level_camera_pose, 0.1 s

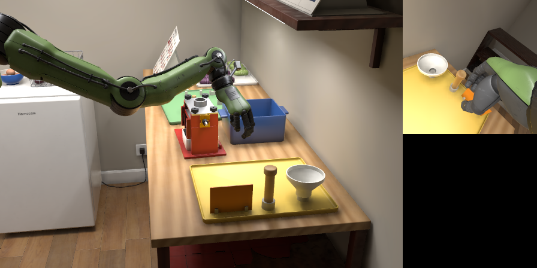R 117 536 1236, 11 99 10, 48 3 -88, 29, tips 15 25 124, 23 69 125, 6 69 125, -10 40 66. Base. Camera 763, 0 40 91, 100 1 0
R529634559511599510548503412029t500500500i500500500m500500500r500500500 B500500500

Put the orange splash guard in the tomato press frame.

R529640559511599509548503412029r500500499
